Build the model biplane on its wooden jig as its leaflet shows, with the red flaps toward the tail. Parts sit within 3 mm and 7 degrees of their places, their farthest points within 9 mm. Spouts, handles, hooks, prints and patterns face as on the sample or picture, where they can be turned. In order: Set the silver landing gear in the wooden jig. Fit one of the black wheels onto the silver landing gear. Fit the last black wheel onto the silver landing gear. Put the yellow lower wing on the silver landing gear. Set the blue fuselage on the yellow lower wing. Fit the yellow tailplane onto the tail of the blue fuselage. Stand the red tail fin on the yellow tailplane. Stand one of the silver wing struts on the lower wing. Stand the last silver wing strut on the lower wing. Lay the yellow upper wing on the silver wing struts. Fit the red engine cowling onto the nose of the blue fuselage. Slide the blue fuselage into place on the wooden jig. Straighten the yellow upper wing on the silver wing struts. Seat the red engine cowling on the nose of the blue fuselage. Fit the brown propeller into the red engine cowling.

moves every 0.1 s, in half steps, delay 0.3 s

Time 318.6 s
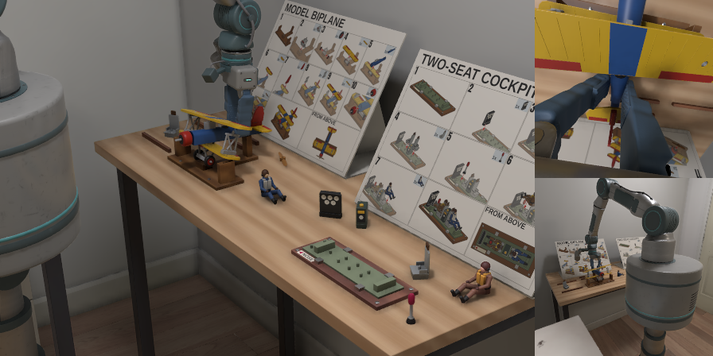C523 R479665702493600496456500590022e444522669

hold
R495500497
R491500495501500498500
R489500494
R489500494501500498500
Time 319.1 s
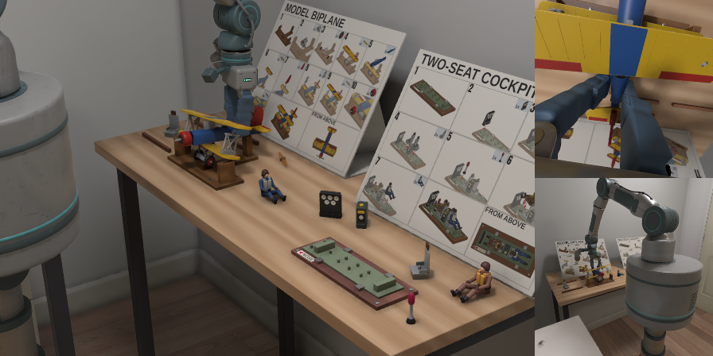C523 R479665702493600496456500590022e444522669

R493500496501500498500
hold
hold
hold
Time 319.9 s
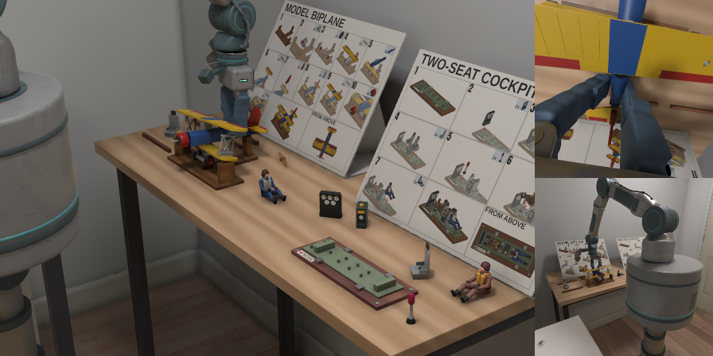C523 R477665702494600497455501590022e443521669

hold
hold
hold
R496500495503500499500
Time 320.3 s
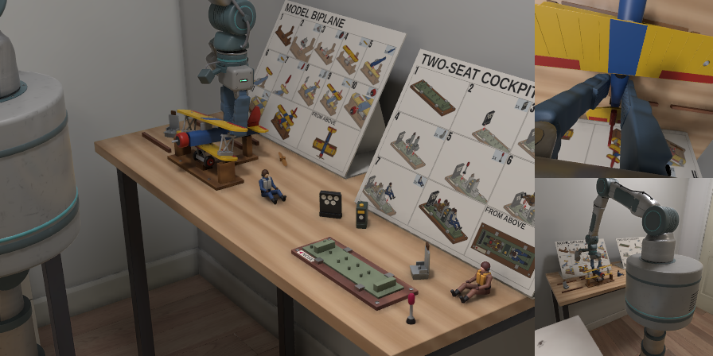C523 R477665702494600497455501589022e443521669

R494502495
R494502495501500498500
R492502494501500498500
R492502494501500498500
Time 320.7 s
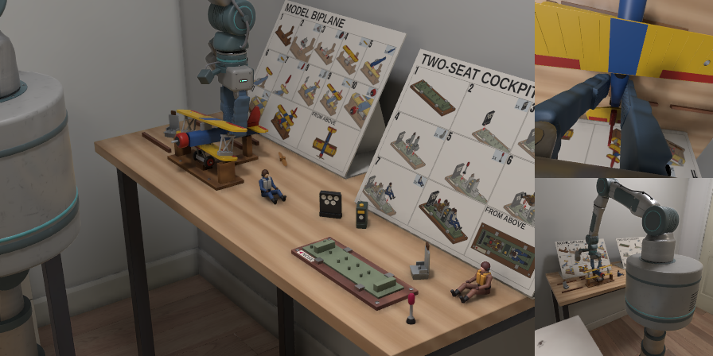C523 R477665701494600497455500589022e443521669

R492502494501500498500
R493502496501500498500
R493502496
hold
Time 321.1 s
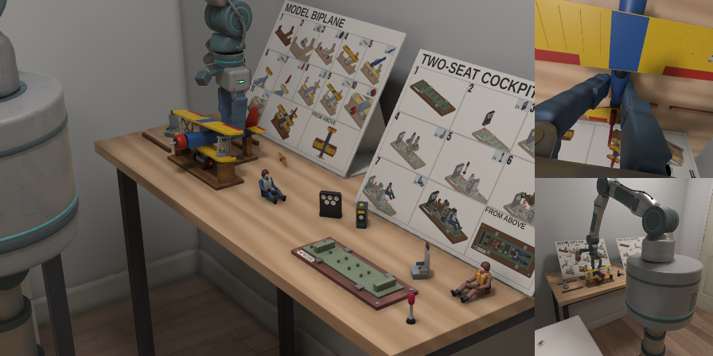C523 R476665700496600498455500589022e443520668

hold
hold
R496502498501502498500
hold
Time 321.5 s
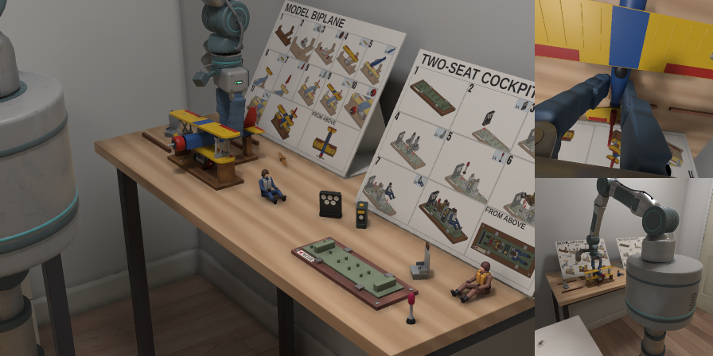C523 R475665700497600498455500589022e442519668

R496502498501500498500
R495504497
hold
hold
hold
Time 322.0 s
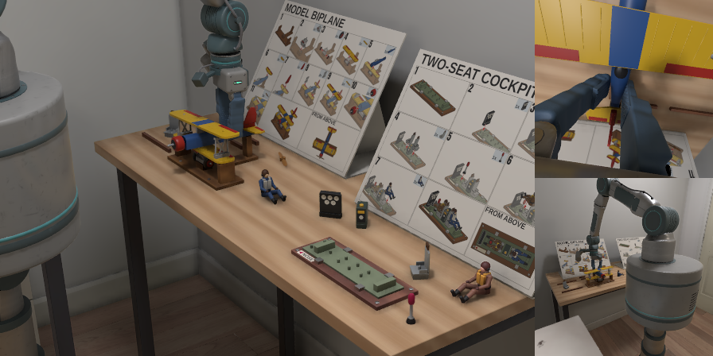C523 R475665700497600499455500589022e442519668

R496500498
R498498499502500501514
hold
R498498499501502498500
hold
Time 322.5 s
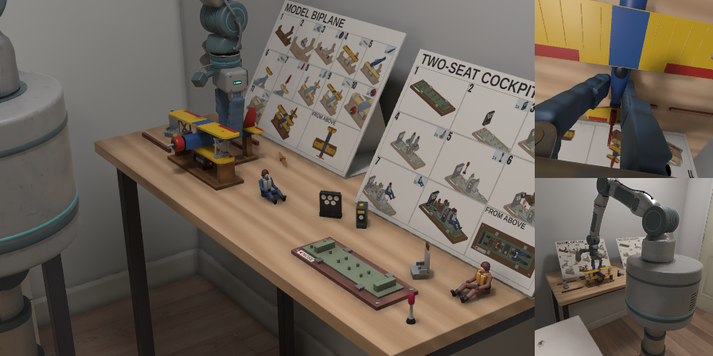C523 R475665700498600499455500589022e442519668

R498496499500500500500
R498496499
hold
hold
